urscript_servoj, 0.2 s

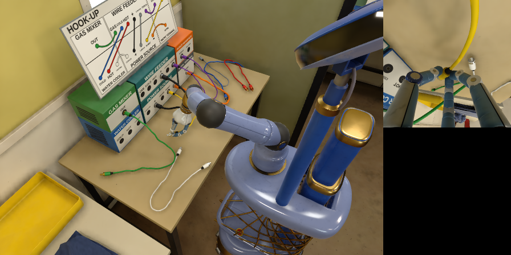R joints -53 50 -72 122 -92 -67 -29, 509 70 882, 28 35 -90, -79 62 0, 9, tips 0 -18 148, 4 9 147, -6 8 146. Torso joints 500. Base. Camera -35 719 1911, 36 -53 -76, -85 -52 -4
servoj([-0.9228, 0.8648, -1.2520, 2.1341, -1.6123, -1.1653, -0.4988])
rq_move(238)
set_thumb([0.000, -0.018, 0.148])
set_index([0.004, 0.009, 0.147])
set_middle([-0.006, 0.008, 0.146])
set_torso([0.500])
set_base([0.000, 0.000, 0.0000])

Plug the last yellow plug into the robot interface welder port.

servoj([-1.1085, 0.8518, -1.3520, 2.2468, -1.5325, -1.0011, -0.1529])
rq_move(183)
set_thumb([0.000, 0.019, 0.123])
set_index([-0.027, -0.018, 0.111])
set_middle([0.028, -0.016, 0.111])
set_base([0.000, 0.000, -0.0001])
